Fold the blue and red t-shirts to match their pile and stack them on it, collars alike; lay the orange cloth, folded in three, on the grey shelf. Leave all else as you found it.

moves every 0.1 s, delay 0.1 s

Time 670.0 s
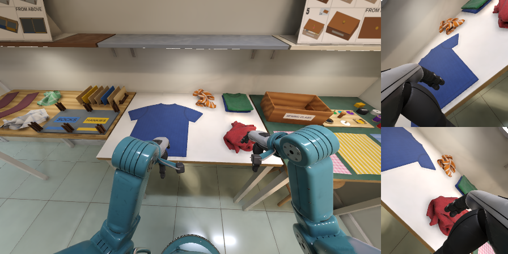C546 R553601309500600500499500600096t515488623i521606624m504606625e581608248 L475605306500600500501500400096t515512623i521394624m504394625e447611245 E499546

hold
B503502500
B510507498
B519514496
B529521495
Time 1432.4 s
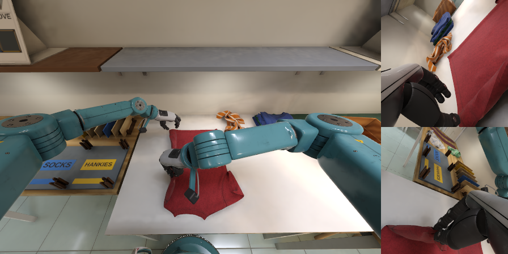C546 R485603293500600500414500551000t515541624i523552626m505540622e579558294 L475621364508597524404514475032t515477625i521430626m504430625e409556292 E500546

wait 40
L498502497500501499500i500499500m500499500
L496504494500502498500
L493507491500502497500
L492508490501502497500t500501500
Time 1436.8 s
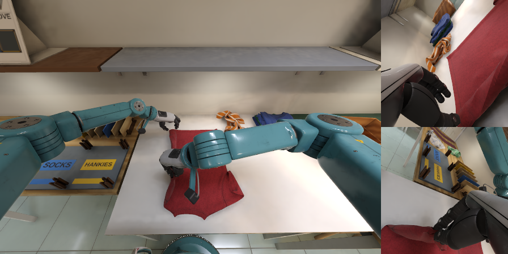C546 R485603293500600500414500551000t515541624i523552626m505540622e579558294 L473622362510597524404516476033t515477625i521429626m504429625e407558291 E500546

L491509489501503496500
L492508488501503496500
L492509488501503496500
L492509489501503496500
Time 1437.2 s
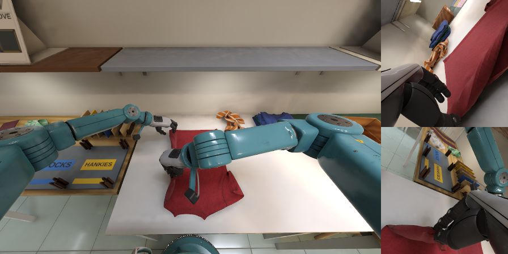C546 R485603293500600500414500551000t515541624i523552626m505540622e579558294 L470626358517595525404522480034t515477625i521429626m504429625e401563286 E500546

L493508491500503497500
L495505494500501498500
L498502497
hold
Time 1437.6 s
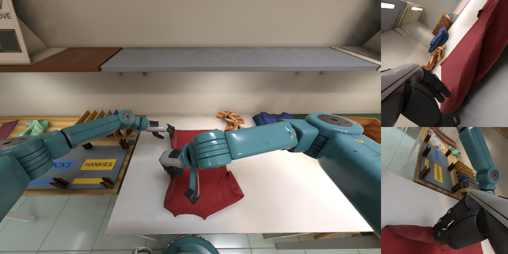C546 R485603293500600500414500551000t515541624i523552626m505540622e579558294 L468628354521594525405526483034t515477625i521429626m504429625e399566283 E500546

hold
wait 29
L500501497499501498500
L501502493499502497500
L502503490498503497500
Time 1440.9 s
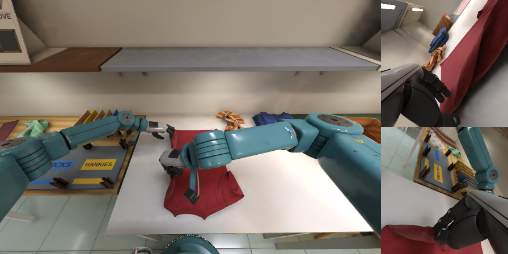C546 R485603293500600500414500551000t515541624i523552626m505540622e579558294 L468629353523594524405527484034t515477625i521429626m504429625e399567283 E500546

L504504488498503496500
L506505487498502495500
L507505487498502494500
L509504489499502494500
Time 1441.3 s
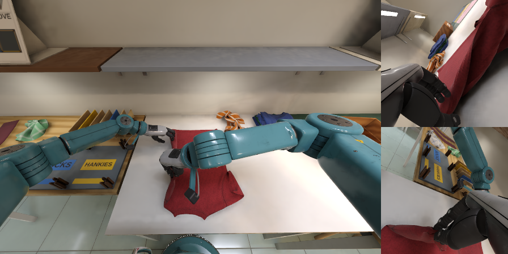C546 R485603293500600500414500551000t515541624i523552626m505540622e579558294 L470630348530593520406533486034t515477625i521429626m504429625e398571280 E500546

L510505490499501495500
L511505491500501495500
L512504492501500495500e502507497
L514503495501500496500e504505500
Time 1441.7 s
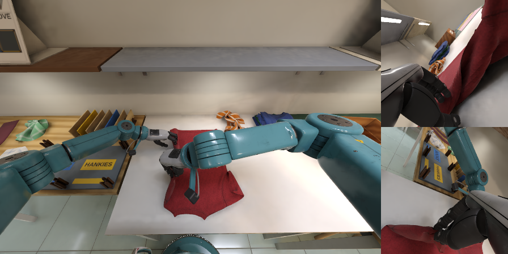C546 R485603293500600500414500551000t515541624i523552626m505540622e579558294 L474632344537591519409540488034t515477625i521429626m504429625e398575278 E500546

L514502500
L510502506500499500500
L505500511
L502500514501498500500
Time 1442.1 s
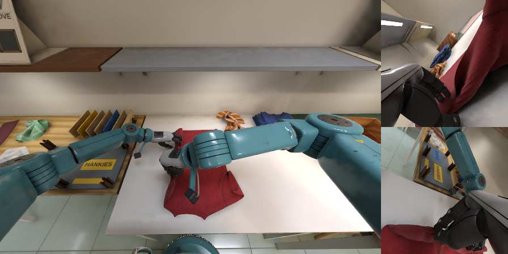C546 R485603293500600500414500551000t515541624i523552626m505540622e579558294 L480633345539590520410542487034t515477625i521429626m504429625e402576280 E500546

L501500515502497500500
L500500515502497500500
L499500516502497500500
L499500515502498500500
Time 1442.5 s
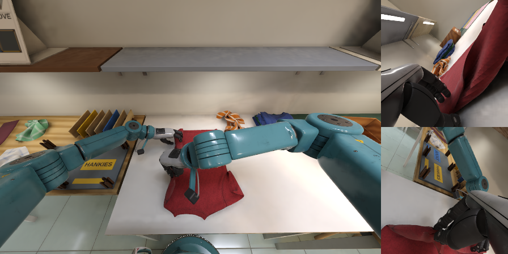C546 R485603293500600500414500551000t515541624i523552626m505540622e579558294 L480633351539589524411543485034t515477625i521429626m504429625e406577282 E500546

L499500515502498500500
L499500516501498501500
L499500515501498501500
L499500515501498500500
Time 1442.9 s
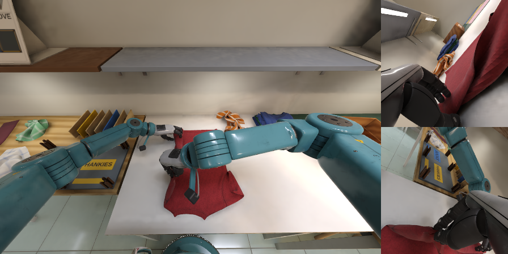C546 R485603293500600500414500551000t515541624i523552626m505540622e579558294 L479633358537589526411542483034t515477624i521429626m504429625e411577284 E500546

L500500515501498500500
L499500512
L499500508501499500500
L500500504501499500500
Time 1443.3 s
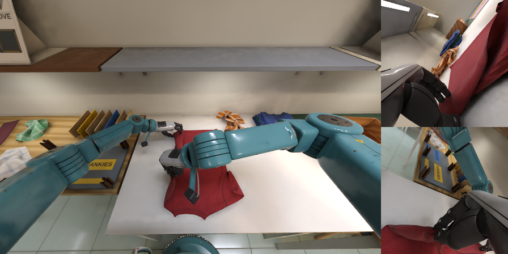C546 R485603293500600500414500551000t515541624i523552626m505540622e579558294 L479633363537589528411542482034t515477625i521429626m504429625e416577286 E500546

hold
hold
hold
hold
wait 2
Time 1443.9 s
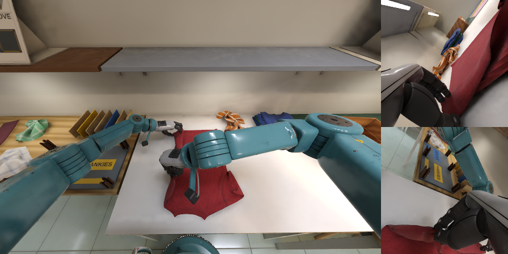C546 R485603293500600500414500551000t515541624i523552626m505540622e579558294 L479633364536588529411543482034t515477625i521429626m504429625e416577286 E500546

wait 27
L497500497499501500500
L494499494499502500500
L491499491498503500500
L491499487497504499500e488496498
L494500484497504499500
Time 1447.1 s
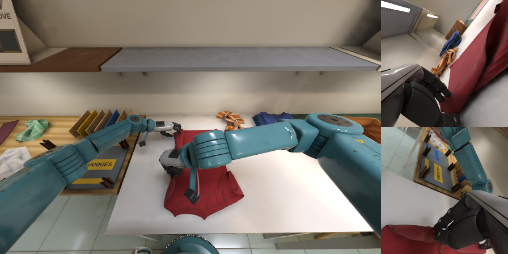C546 R485603293500600500414500551000t515541624i523552626m505540622e579558294 L476633361537589526411542484034t515477625i521429626m504429625e412576285 E500546

L497500484498504500500
L499500483498503500500
L499500483499502500500
L500500482499502500500
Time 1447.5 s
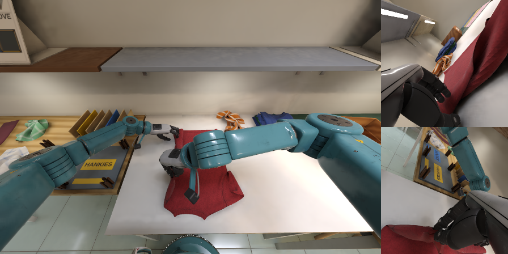C546 R485603293500600500414500551000t515541624i523552626m505540622e579558294 L475633354539590521410542487034t515477625i521429626m504429625e406576282 E500546

L501500482
L506500485499501499500
L510500488
L511501492
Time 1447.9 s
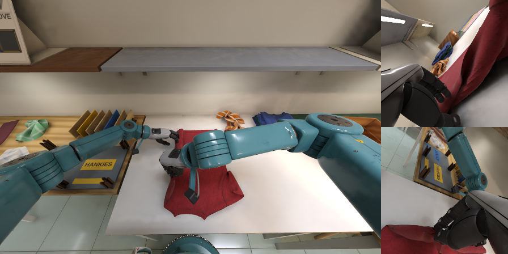C546 R485603293500600500414500551000t515541624i523552626m505540622e579558294 L477633347540590520410542488034t515477625i521429626m504429625e402576280 E500546

L508501496
L505500498
hold
hold
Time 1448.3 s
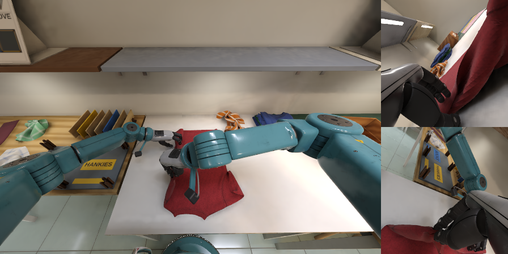C546 R485603293500600500414500551000t515541624i523552626m505540622e579558294 L480633345540590519410543488034t515477625i521429626m504429625e402576279 E500546

hold
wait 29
L497496502500500502500t500496500i500505500m500504500
L494492505499499503500t500496499i500503499m500501499
L491488508497499505500t501486497i500509498m500505499
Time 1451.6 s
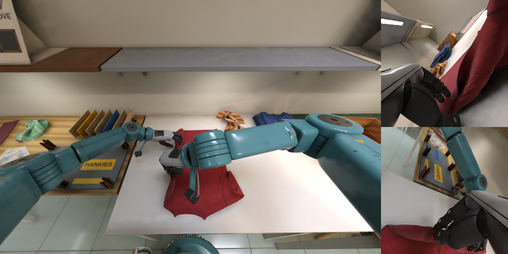C546 R485603293500600500414500551000t515541624i523552626m505540622e579558294 L479632345538590519410541488030t515476625i521431626m504430625e401575280 E500546

L490486511496498506500t500499500i500501500m500501500e498478511
L491488514495497508500t501492499i500506499m500503500
L493492517495496509500t499504502i500498501m500500501
L495495519494495509500t500497500i500503500m500502500
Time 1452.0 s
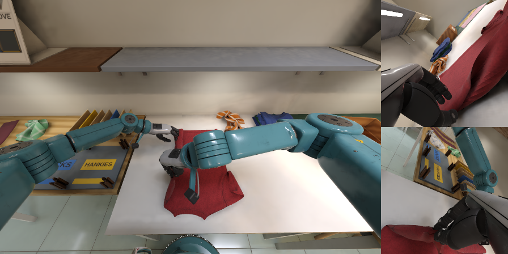C546 R485603293500600500414500551000t515541624i523552626m505540622e579558294 L475627350529595515407531482019t516469623i521437625m504433625e402566286 E500546

L496496519494494508500t499504501i500497501m500501501
L497497518495493508500m500501500
L498497518495492508500
L498498518495492508500t500502500
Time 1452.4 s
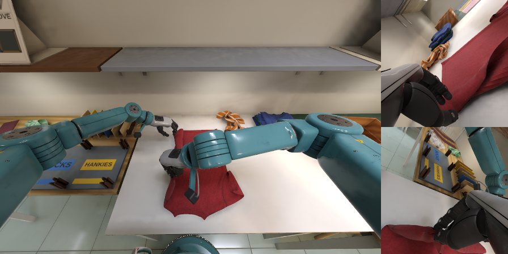C546 R485603293500600500414500551000t515541624i523552626m505540622e579558294 L472626358516598509406518471022t515471624i521435625m504434625e410560291 E500546

L499499518495493507500
L500499514496494505500
L500499510497495504500
L499500505
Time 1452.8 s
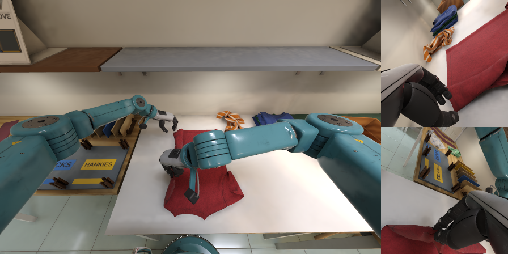C546 R485603293500600500414500551000t515541624i523552626m505540622e579558294 L472625364506600503408507461024t515473624i521434625m504434625e418558295 E500546

L500500502
hold
hold
hold
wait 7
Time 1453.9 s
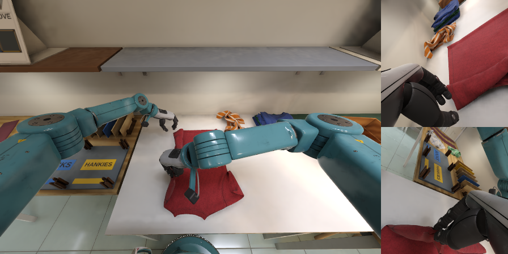C546 R485603293500600500414500551000t515541624i523552626m505540622e579558294 L472625365505600502409505460024t515473624i521434625m504434625e419558295 E500546

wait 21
L504500499500499499500
L508500497501499498500
L511501495502498498500
L513503495502497497500e495498499
L515504495501497497500
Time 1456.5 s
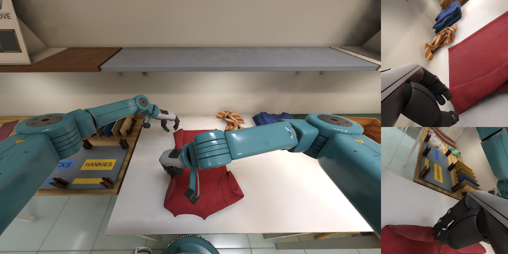C546 R485603293500600500414500551000t515541624i523552626m505540622e579558294 L475626364507600504410509458024t515473624i521434625m504434625e417558295 E500546

L515505495501497497500
L513508495501498497500
L509511496501498497500
L505514498
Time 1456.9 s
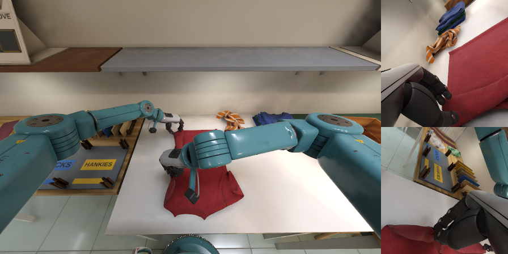C546 R485603293500600500414500551000t515541624i523552626m505540622e579558294 L481628362512599506412513454024t515473624i521434625m504434625e417559294 E500546

L502516499
L500513500
L500509500
L500504500
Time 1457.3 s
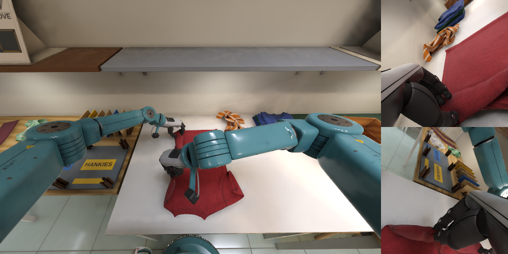C546 R485603293500600500414500551000t515541624i523552626m505540622e579558294 L482634362513599506412514454024t515473624i521434625m504434625e419564294 E500546

L500502500
hold
Lm500499500
Li500499500
R496500500 L499501500
R492500501 L497501501500500501500
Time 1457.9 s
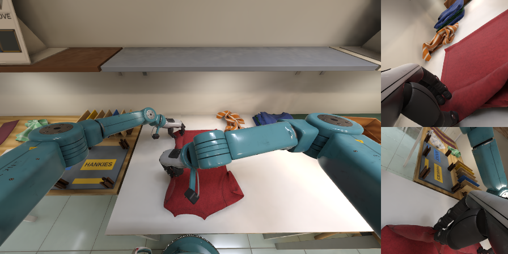C546 R485603293500600500414500551000t515541624i523552626m505540622e578558294 L482635362513599507412514454024t515472624i521434625m504434625e419564294 E500546

R488501501 L495501502
R485501502500501500500 L495501502499500501500
R483501502500502500500 L494501502499500501500
R483501502 L493501503499500502500
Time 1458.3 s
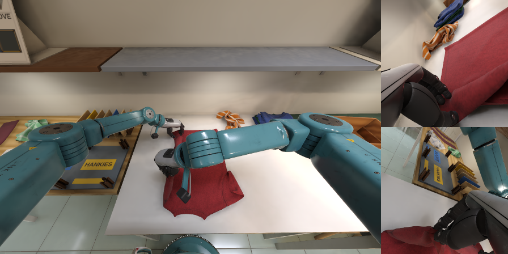C546 R480604294500600500414500552000t515541624i523552626m505540622e572559296 L480635362511599506412513454024t515472624i521433625m504433625e419564294 E500546

R483501501500502500500 L492501503
R483501501 L492500503499500501500
R484503502501502500500 L491501504499500502500i499501500
R484505502501502500500 L491501504
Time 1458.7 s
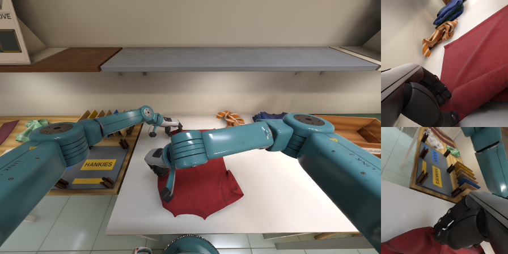C546 R472604294500600500416500554000t515541624i523552626m505540622e564560296 L477635364509599505412510454024t515472624i521433625m504433625e420564294 E500546

R485506502500502501500 L490501505499500502500m501501501
R485507502500503501500e485502500 L489501505499500502500
R486509502500503500500 L489501505499500502500
R486509502500502500500 L488501506i500501500
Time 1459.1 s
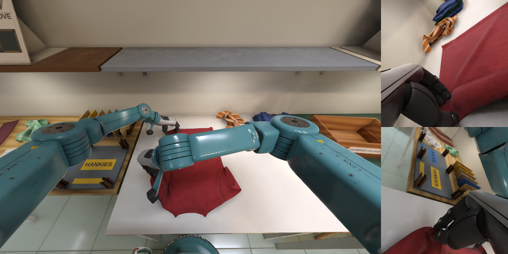C546 R466607295500600500418500557000t515541624i523552626m505540622e557561296 L473635366507600503412508454024t515472624i520434626m505434626e421564294 E500546

R489508501500502500500 L490502505499500502500i501501500m499500500
R493506501 L493502503
R497503501
L498502501
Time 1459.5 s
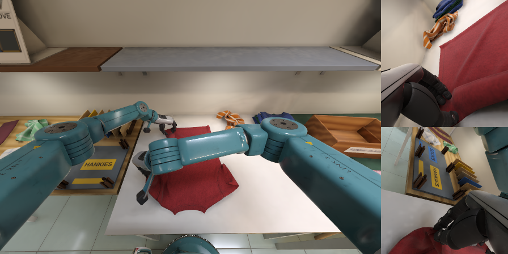C546 R462610296500600500419500559000t515541624i523552626m505540622e554563296 L469635367505600503411506454024t515472624i521434626m504434626e423564295 E500546

Li500500499
hold
Lm500499499
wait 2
L500501500
Lt500499500i499499501m500499501
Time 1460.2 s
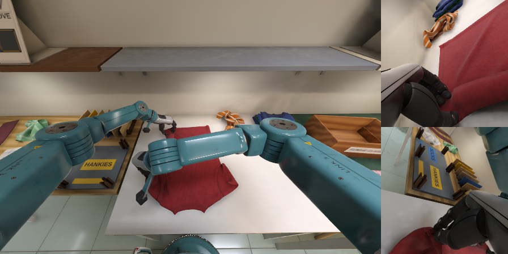C546 R462610296500600500419500559000t515541624i523552626m505540622e554563296 L469635367505600503412506454024t515472624i521434625m504434624e423564295 E500546

Lt500495499i499501500m500500501
Lt501491498i500504499m500501500
Lm500502499
Lt500497500i500502500m500501500
Lt500501500
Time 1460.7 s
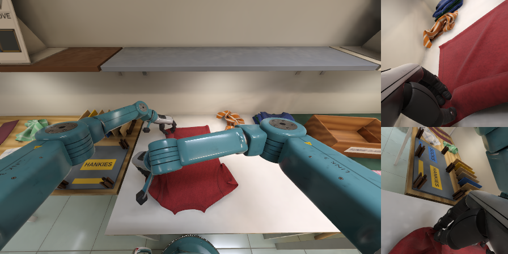C546 R462610296500600500419500559000t515541624i523552626m505540622e554563296 L469635367505600503412505454015t516466623i521436625m504435625e423564295 E500546

Lt499503501i500499501
hold
Lt500502501
hold
hold
Lt500501500
hold
hold
hold
Li500499500
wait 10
L500501500501500497500
L499500500503500495500
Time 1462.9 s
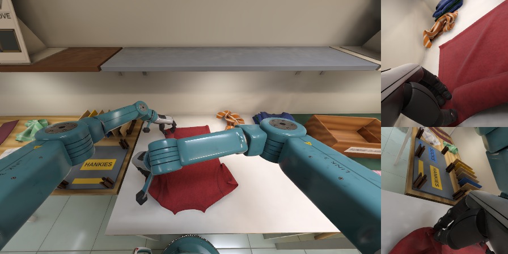C546 R462610296500600500419500559000t515541624i523552626m505540622e554563296 L469635368505600503412506454019t515469624i521435625m504435625e422564294 E500546

L498499499504501492500
L498499499505501489500
L498499499506502488500
L498498499506502489500
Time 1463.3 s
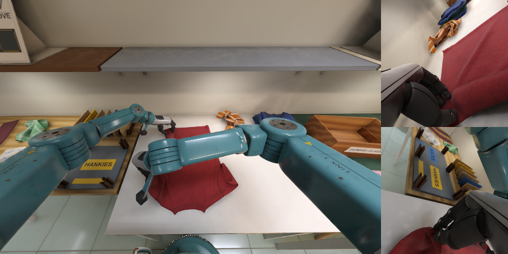C546 R462610296500600500419500559000t515541624i523552626m505540622e554563296 L468634367518598509413520456019t515469624i521435625m504435625e417569291 E500546

L497498498506503489500
R499501500500501500500 L496499498505504490500
R496502500 L492500498503505494500
R494504500500502500500 L490500497501506497500
